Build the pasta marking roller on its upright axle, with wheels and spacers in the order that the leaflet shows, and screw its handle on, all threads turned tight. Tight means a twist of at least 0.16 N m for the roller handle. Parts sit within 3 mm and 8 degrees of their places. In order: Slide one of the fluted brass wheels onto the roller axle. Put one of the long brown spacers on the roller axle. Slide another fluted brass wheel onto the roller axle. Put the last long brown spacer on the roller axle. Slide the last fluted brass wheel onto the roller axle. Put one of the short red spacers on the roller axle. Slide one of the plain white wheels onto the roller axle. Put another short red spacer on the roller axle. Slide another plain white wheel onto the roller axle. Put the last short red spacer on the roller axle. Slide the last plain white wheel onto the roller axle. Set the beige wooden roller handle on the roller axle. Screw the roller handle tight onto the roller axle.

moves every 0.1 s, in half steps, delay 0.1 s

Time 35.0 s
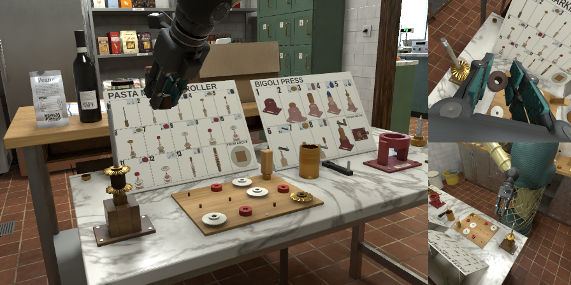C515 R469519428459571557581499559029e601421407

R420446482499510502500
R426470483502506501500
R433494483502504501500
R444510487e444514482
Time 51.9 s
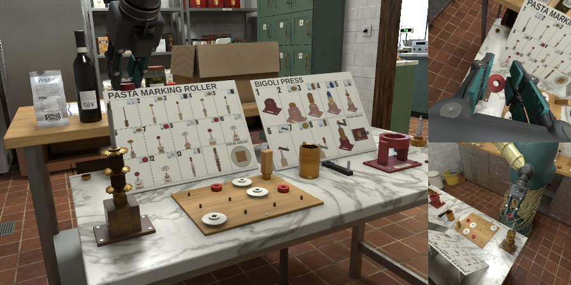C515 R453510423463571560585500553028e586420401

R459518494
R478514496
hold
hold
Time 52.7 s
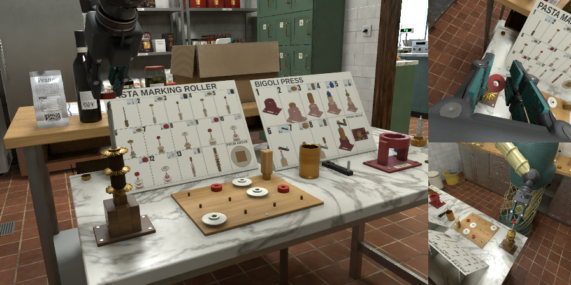C515 R445514422462571560585500553028e577425400

R500526500
R501534498
R501546498
R500566500e482528505
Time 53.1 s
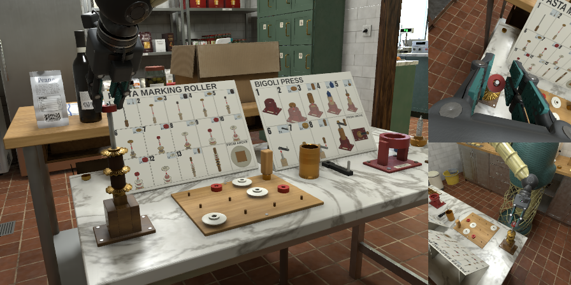C515 R445521422462571560585500553028e575428401

R500580500
R500568500
R500548500e496542518
R503526499e507542523
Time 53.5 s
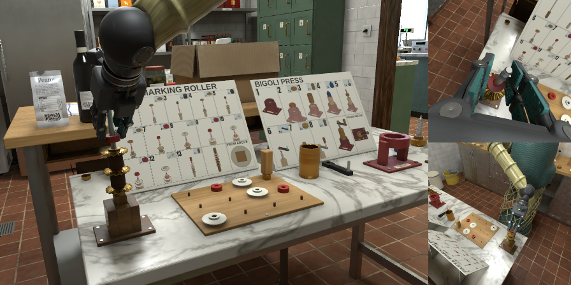C515 R445536422462571560585500553028e571435402

R502510501500500500513e510534520
R500500500e506520512
Re503506504
hold
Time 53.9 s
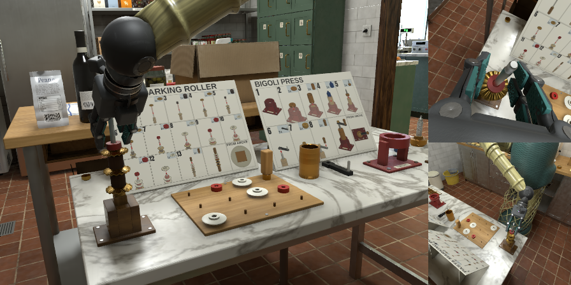C515 R445538422462571560585500553042e572442406

R502498496500500500523
R512492479
R525486461
R535488455
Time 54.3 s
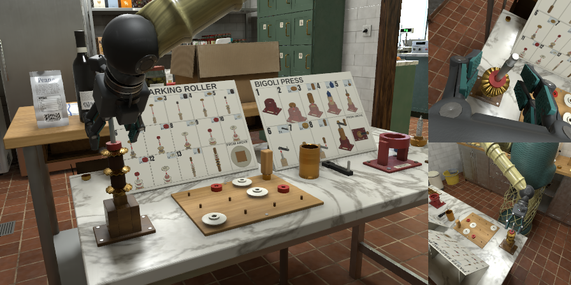C515 R447537419462571560585500553065e573441406

R540498462
R559516484
R578530504
R590538521
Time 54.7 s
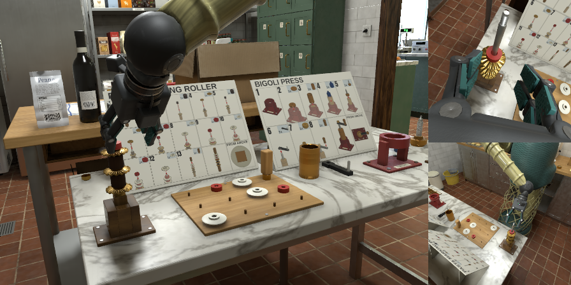C515 R459538413462570560585500553065e579437407

R591544528
R586548532e564512528
R584554533e560516527
R578562531
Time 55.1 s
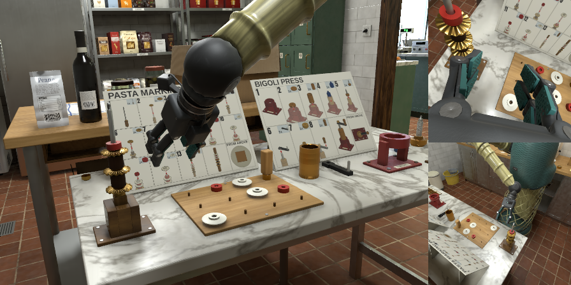C515 R478548419462570560585500553065e593439414

R569572526
R556584522
R539588516
R521574508
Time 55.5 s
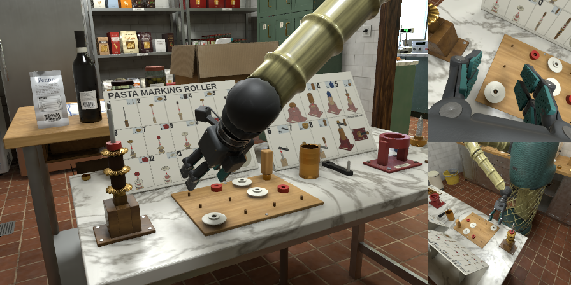C515 R491562424462570560585500553065e603449420

R510554503
R503528499e488518501
hold
hold
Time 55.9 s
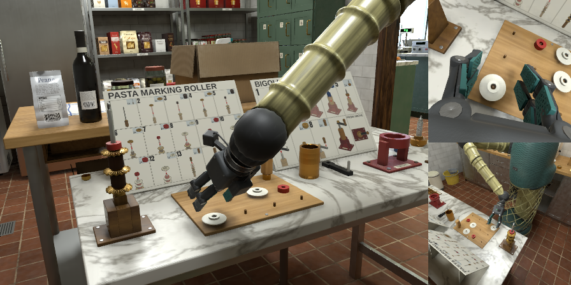C515 R494575425462570560585500553065e603458422

hold
R500516500
R500534500
R501540498
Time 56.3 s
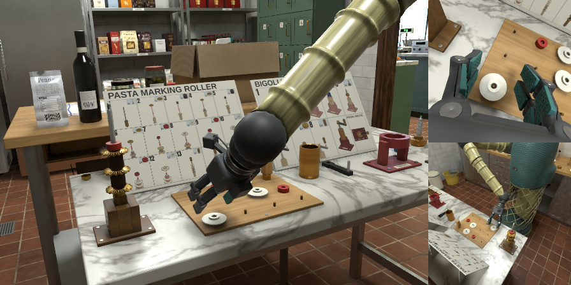C515 R494577425462571560585500553065e603459423

R500532500
R500520500
R500508500
hold
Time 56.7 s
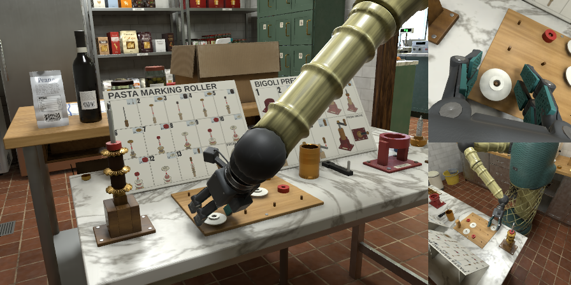C515 R494583425462570560585500553065e602465423

hold
R500500500500500500480
hold
hold
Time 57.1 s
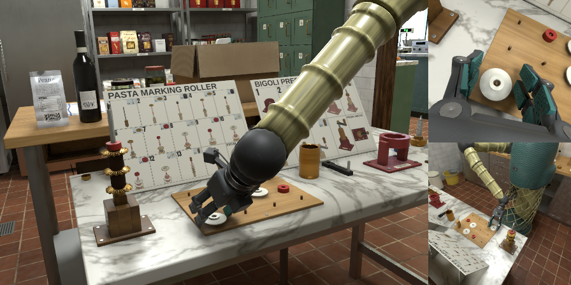C515 R494583425462570560585500553054e602465423

R500500500
R500496500
R500480500
R498460499500500500490
R490440498
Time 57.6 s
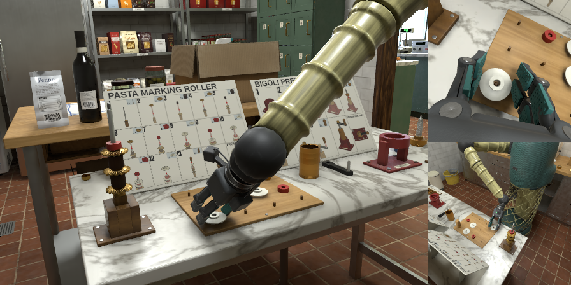C515 R494582425462570560585500553052e602464423

R477428498e490442484
R465416499
R457408497
R455404496
